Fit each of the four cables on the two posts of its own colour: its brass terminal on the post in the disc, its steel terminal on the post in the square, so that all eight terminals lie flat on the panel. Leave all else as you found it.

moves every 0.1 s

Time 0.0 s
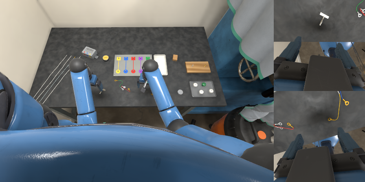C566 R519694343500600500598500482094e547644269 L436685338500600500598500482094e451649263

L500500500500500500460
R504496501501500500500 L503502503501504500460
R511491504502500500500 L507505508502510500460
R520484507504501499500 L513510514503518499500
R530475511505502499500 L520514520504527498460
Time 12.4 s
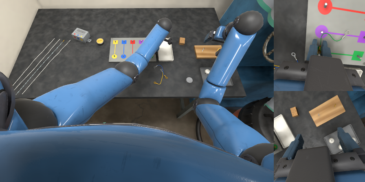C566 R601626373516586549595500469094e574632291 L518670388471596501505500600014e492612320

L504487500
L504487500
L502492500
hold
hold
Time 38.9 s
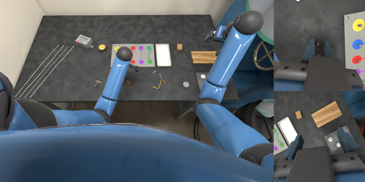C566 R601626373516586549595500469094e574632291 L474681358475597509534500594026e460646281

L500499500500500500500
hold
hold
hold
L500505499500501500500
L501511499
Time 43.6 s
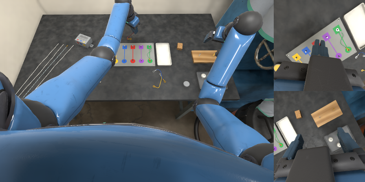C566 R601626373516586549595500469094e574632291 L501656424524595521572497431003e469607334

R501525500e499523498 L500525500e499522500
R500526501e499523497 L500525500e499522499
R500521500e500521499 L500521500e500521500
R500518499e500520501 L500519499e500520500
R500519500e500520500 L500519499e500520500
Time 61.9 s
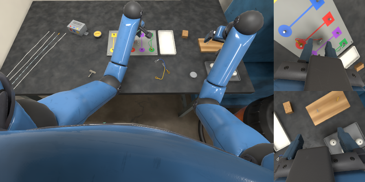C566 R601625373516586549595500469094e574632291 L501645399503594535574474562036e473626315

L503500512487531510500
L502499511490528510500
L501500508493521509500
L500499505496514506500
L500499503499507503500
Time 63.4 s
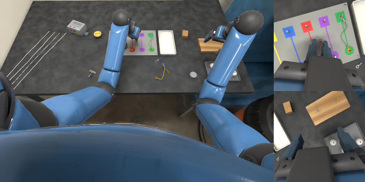C566 R601625373516586549595500469094e574632291 L500647402527584546587500450017e465635307

L500507494511520493500
L500512496506512496500
L501511498502506498500
L500509500500501499483
L500505500
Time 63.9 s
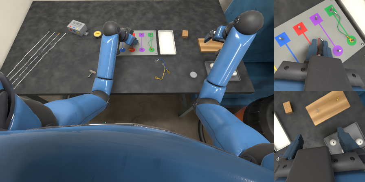C566 R601625373516586549595500469094e574632291 L500651400544576547574500432017e460639300

hold
hold
hold
hold
hold
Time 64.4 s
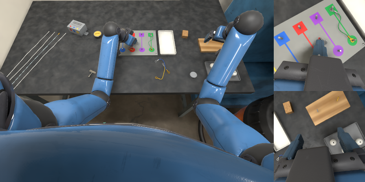C566 R601625373516586549595500469094e574632291 L500652400543577548574500433000e460639300

L500496500
L500493500
L500491500
L500491500
L500491500
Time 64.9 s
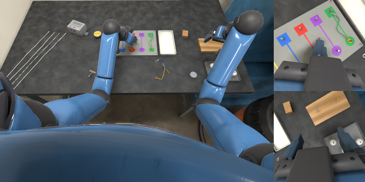C566 R601625373516586549595500469094e574632291 L500649400543577547574500433000e460638301

L500490500
L500489500
L500489499
L500493499
hold
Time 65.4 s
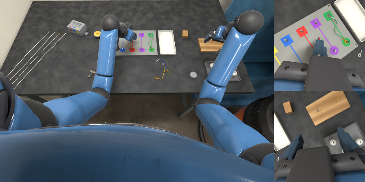C566 R601625373516586549595500469094e574632291 L500644400543577548574500433000e461637303

hold
hold
hold
hold
hold
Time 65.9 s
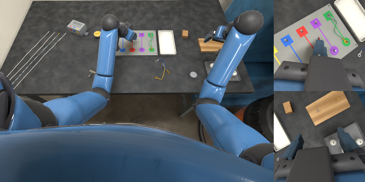C566 R601625373516586549595500469094e574632291 L500644400543577548574500433000e461637303

hold
hold
L497504504
L495508508
L494509508
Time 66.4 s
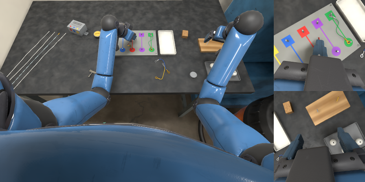C566 R601625373516586549595500469094e574632291 L499646402543577547574500433000e460637304

L494508507
L494508506
L495508506
L495508504
L496508503
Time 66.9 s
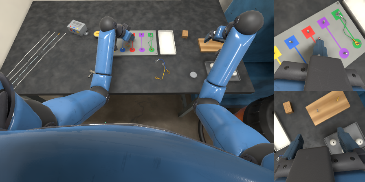C566 R601625373516586549595500469094e574632291 L496650405544577547574500433000e459637305

L496508502
L497507501500500500513
L498505500
hold
L500499500
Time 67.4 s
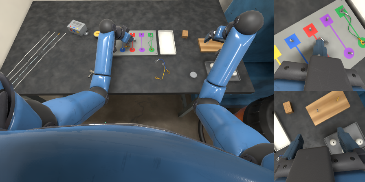C566 R601625373516586549595500469094e574632291 L495654406544577547574500433000e458637304

hold
hold
hold
hold
hold
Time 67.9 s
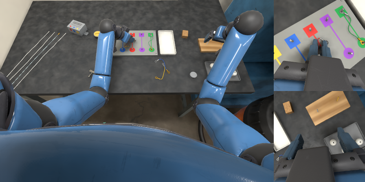C566 R601625373516586549595500469094e574632291 L495654406543577547574500433013e458637304

L500491500
L501483501500497500503
L502484503498483502500
L503490505495470503507
L505495506494463503500
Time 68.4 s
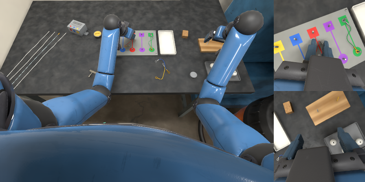C566 R601625373516586549595500469094e574632291 L496648407533578552585500447020e463636306

L504497506494460503503
L504498505493460501500
L504498503494463500500
L503498502496472500500
L502498501497482500500
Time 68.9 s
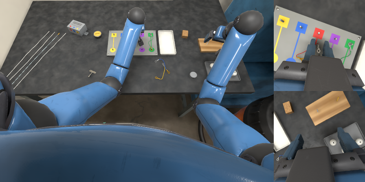C566 R601626373516586549595500469094e574632291 L498647410490586551598500520023e475628312

L501499500498492500500
hold
L500500499500500500500
hold
L500500500500500500491
L500503500499499500500
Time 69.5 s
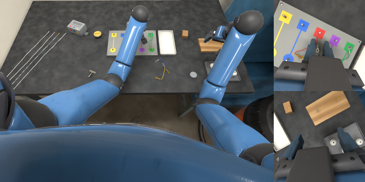C566 R601625373516586549595500469094e574632291 L498646410486586548596500527023e476626314

L500506500498498499500
L500507500498497499500
L500508500498497499500
L501511500
L500513500500499500500
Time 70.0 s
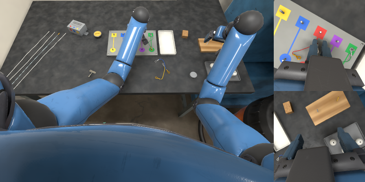C566 R601625373516586549595500469094e574632291 L498651410485588545595500531014e476626315

L500510500500499500500
L500507500
hold
hold
L500501500500500500486
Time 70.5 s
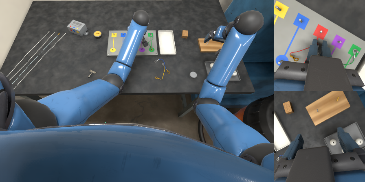C566 R601625373516586549595500469094e574632291 L498654410485588545595500532014e476626314

hold
hold
hold
hold
hold
L500500500500500500509
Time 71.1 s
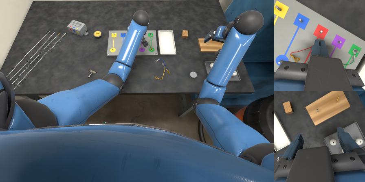C566 R601625373516586549595500469094e574632291 L498655410485588545595500532004e476626314

hold
hold
hold
hold
hold
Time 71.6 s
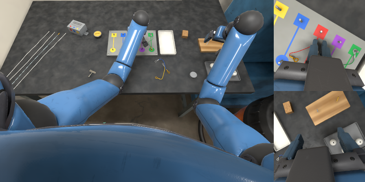C566 R601625373516586549595500469094e574632291 L498655410485588545595500532013e476626314

L500498500
L500494500
L500491500497500499500
L500491499492500497500
L500492500489500496500
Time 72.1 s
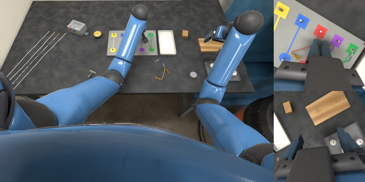C566 R601625373516586549595500469094e574632291 L498651410487592538595500532013e476624317

L499494500489500496500
L500495500491500497500
hold
hold
hold
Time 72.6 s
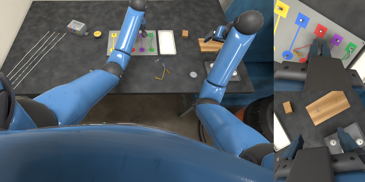C566 R601625373516586549595500469094e574632291 L498650410490596528595500532013e476618323

L499506500500499500500
L498512500500497500500
L498512500
L500508500
L500504500
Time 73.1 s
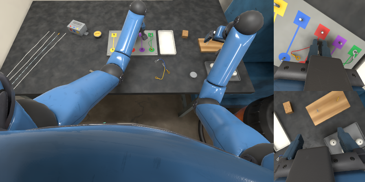C566 R601626373516586549595500469094e574632291 L498654410490596527594500535013e476619322

hold
hold
hold
hold
hold
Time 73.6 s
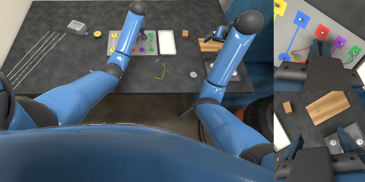C566 R601625373516586549595500469094e574632291 L498655410490596528594500534013e476619322

hold
hold
hold
hold
L500499500506500502500
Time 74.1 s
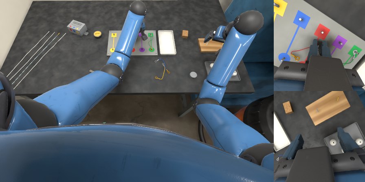C566 R601625373516586549595500469094e574632291 L498655410489595529594500535013e476619322

L500497501513500504500
L501498500514500505500
L501498499512500505500
L500499499507500503500
hold
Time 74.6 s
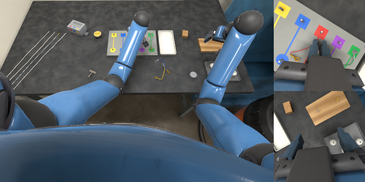C566 R601625373516586549595500469094e574632291 L498654410483587547594500534013e476627313

hold
hold
hold
hold
hold
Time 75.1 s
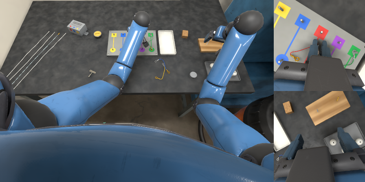C566 R601625373516586549595500469094e574632291 L498654410483587547594500534013e476627313

hold
hold
L499501500500500500487
hold
L500500499
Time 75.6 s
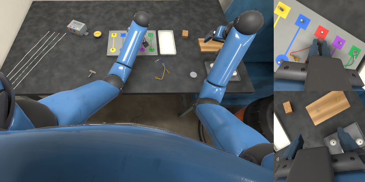C566 R601625373516586549595500469094e574632291 L498654410483587547594500534009e476627313

hold
hold
hold
hold
hold
L500493500
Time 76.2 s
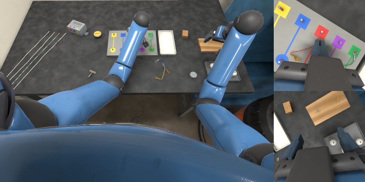C566 R601625373516586549595500469094e574632291 L498654410483587547594500534003e476627313

L500486501500500501500
L498485504499502507500
L497487509497504514500
L496492516496505523500
L495497522497507530500
